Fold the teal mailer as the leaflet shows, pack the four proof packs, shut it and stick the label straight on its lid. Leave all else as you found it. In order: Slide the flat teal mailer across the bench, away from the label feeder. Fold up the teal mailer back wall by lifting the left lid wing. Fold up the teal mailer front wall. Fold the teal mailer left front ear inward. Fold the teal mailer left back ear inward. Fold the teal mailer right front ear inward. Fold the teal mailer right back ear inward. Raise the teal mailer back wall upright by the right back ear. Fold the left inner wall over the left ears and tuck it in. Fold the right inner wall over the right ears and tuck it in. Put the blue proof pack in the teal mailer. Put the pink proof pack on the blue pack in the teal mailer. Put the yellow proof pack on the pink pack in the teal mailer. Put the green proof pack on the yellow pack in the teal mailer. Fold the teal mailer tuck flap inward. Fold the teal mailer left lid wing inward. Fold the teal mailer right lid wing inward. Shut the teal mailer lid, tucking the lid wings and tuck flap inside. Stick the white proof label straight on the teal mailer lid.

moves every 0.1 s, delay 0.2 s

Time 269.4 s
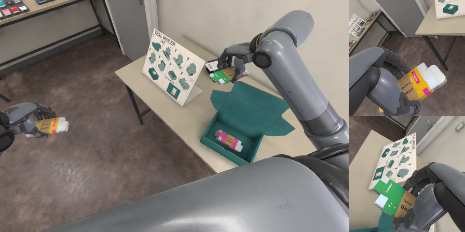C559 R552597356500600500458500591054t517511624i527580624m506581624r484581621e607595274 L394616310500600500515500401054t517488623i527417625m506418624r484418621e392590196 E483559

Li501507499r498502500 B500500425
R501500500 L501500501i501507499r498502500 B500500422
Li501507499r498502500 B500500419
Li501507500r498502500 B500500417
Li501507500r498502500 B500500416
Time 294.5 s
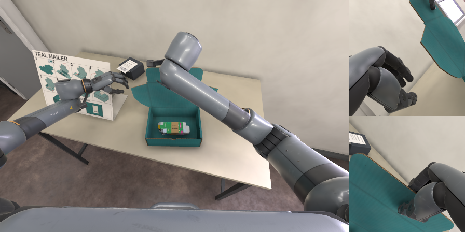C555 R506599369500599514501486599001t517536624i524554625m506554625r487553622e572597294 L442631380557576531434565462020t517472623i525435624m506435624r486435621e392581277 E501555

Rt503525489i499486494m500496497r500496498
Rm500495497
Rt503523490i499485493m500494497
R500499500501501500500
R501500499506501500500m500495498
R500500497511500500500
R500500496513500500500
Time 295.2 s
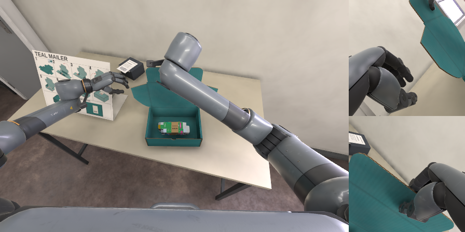C555 R506599369500599515502485599000t516539623i524552625m506553624r487553621e572597294 L442631380557576531434565462020t517472623i525435624m506435624r486435621e392581277 E501555

R500501497514500500500e514505491
R500501497514500500500
R500501497514500500500
R500502495515500500500
R500502493518500500500
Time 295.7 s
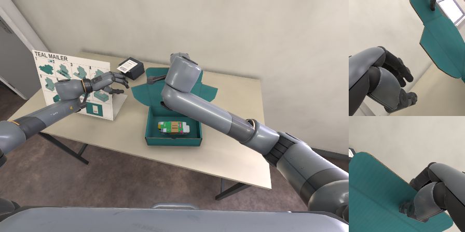C555 R506598368501592539501461592000t516539623i524553625m506553624r487553622e578600289 L442631380557576531434565462020t517472623i525435624m506435624r486435621e392581277 E501555

R501503492519500500500
R501503493519500500500
R500503496516500501500e510502491
R499503498512500501500
R500503500511500500500
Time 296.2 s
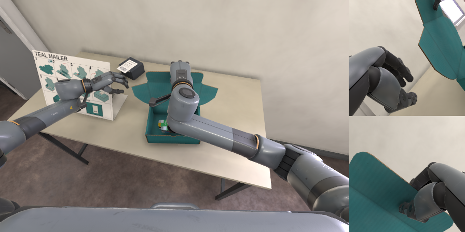C555 R506599366501576566501434576000t516538623i524553625m506553624r487553622e584603282 L442631380557576531434565462020t517472623i525435624m506435624r486435621e392581277 E501555

R501504500512500500500t504524491i499485494r500494497
R501507500513500500500
R501510500513500500500
R500509501509500500500
hold
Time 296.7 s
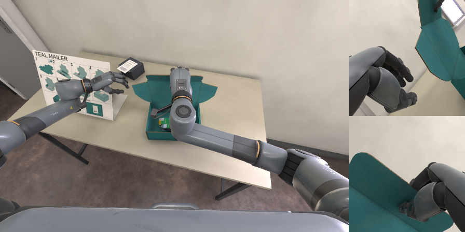C555 R506601366502560580501420560000t516539624i524553625m506553624r487553621e587604279 L442631380557576531434565463020t517472623i525435624m506435624r486435621e392581278 E501555

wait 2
Rt504522490i499483492
hold
R501504505498501501500
R501503509495502501500
R501504513494502500500
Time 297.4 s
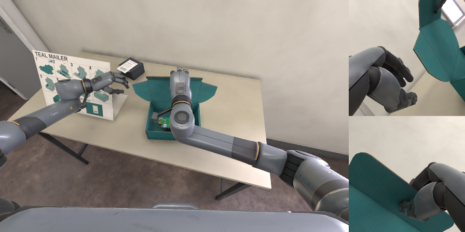C555 R506601366502555583500417555000t516540623i524553625m506554624r487554621e587605279 L442631380556576531434565463020t517472623i525435624m506435624r486435621e392581278 E501555

R501505514
R501506513t505521491
R501506513
R501508514500500500500e499497506
R501511516503501500500e498496506
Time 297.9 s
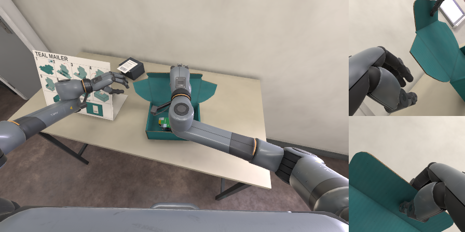C555 R506601371503559580502420559000t517540623i524553625m506554624r487554622e585604281 L442631380556576531434565463020t517472623i525435624m506435624r486435621e392581278 E501555

R501511514504501500500
hold
hold
hold
R500514502507500500500
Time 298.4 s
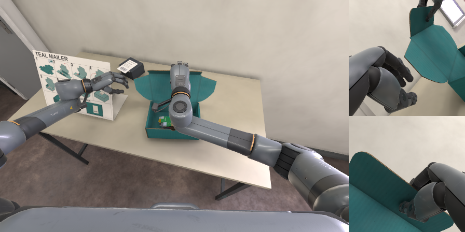C555 R506602376504555583502417555000t517540623i524553625m506554624r487554622e584603283 L442631380556576531434565463020t517472623i525435624m506435624r486435621e392581278 E501555

R500521501514501500500
R500524501513500500500
R500523501511500500500
R500522501510500500500
R499520501508500500500
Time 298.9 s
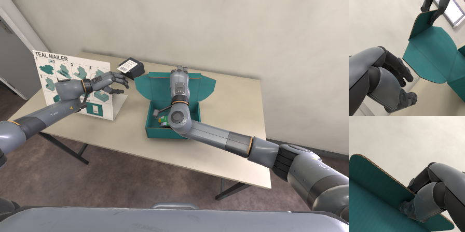C555 R506606376504541591501409541000t517540623i524553625m506554624r487553621e583604282 L442631380556576531433565463020t517472623i525435624m506435624r486435621e392581278 E501555

R499516501504500500500
Rt503523490i499484493r500497499
hold
hold
L503501506500493500500
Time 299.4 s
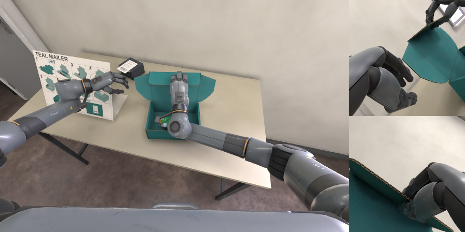C555 R506611376504526596501404526000t517540623i524555625m506555624r487554621e581604284 L442631380556576531433565463020t517472623i525435624m506435624r486435621e392581278 E501555

R500509502 L506501510500487500500
L507501511500484500500
L507501512500484500500
L508501512500484500500
L508501512500486500500
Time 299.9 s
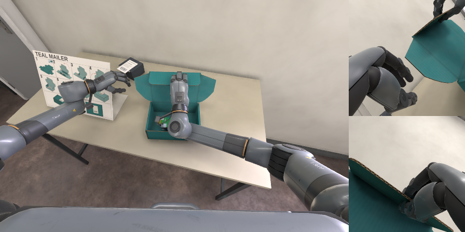C555 R506611376504526596501404526000t517540623i524555625m506556625r487554621e581604283 L444631383551576540440565453020t517472623i525435624m506435624r486435621e391583274 E501555

L512502508500496500500
L515501505500507500500
L517501505500513500500
L516501504500514500500
L511500498500515500500
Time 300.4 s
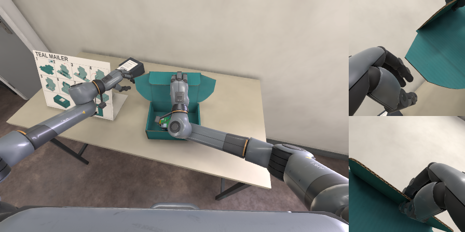C555 R506611376504526596501404526000t517540623i524555625m506556625r487554621e581604284 L450631388546576546446565446020t517472623i525435624m506435624r486435621e392586274 E501555

L506499491500515500500
L502498488499515500500
L502498488499514500500i500499500
L502499490500512500500
L502499492500511500500
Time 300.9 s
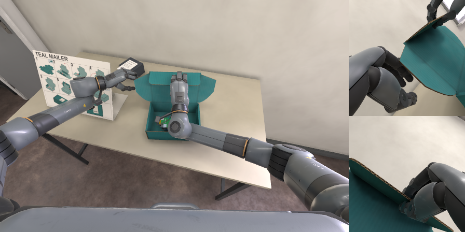C555 R506611376504526596501404526000t517540623i524555625m506556625r487554621e581604283 L455630384557576532434565462020t517472623i525435624m506435624r486435621e395582282 E501555

L502499493500511500500
L503499493500510500500
L507498490500508500500
L511498486500505500500
L514498484500498500500
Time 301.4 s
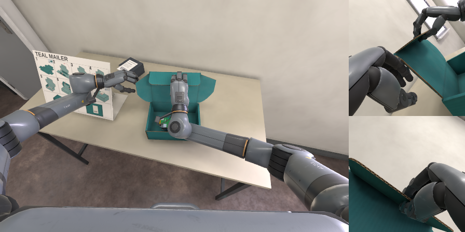C555 R506611376504526596501404526000t517540623i524555625m506556625r487554621e581604283 L457629379562576519428565476020t517472623i525435624m506435624r486435621e398580286 E501555

L516498485500491500500
L515499488500487500500
L513500492500486500500i500500501
L512500494500485500500
L512500495500484500500i500499501
